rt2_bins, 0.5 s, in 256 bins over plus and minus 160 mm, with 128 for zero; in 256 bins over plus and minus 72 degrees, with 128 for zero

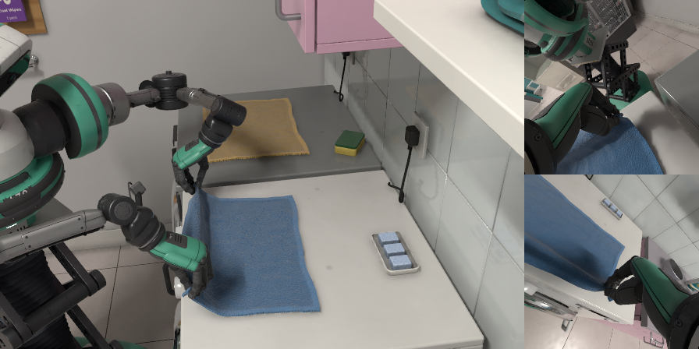R 532 97 72, 0 -1 -100, 73 68 -1, 0, tips 15 40 125, 21 54 127, 7 53 126, -12 47 122, -27 49 109. L 286 349 73, 1 0 -100, 73 68 0, 0, tips 15 -34 124, 22 -48 125, 4 -47 125, -13 -47 122, -28 -49 109. Camera 1142 -403 786, -55 65 -53, 78 62 -5

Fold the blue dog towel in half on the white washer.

0 128 128 129 128 128 128 255 128 128 128 128 128 128 128 128 128 128 128 128 128 128 128 128 128 129 128 128 128 255 128 128 128 128 128 128 128 128 128 128 128 128 128 128 128
